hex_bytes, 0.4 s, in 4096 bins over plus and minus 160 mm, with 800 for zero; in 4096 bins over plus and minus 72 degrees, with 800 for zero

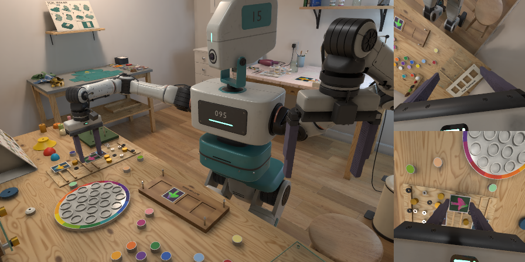R -446 552 954, 0 100 0, -71 0 -70, 63. L 248 319 470, -1 100 1, 100 1 -2, 128. Base. Camera 617, -1 43 90, 100 3 0

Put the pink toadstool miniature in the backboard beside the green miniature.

C066F56D07FB8057E9949800800800800800800000800800800
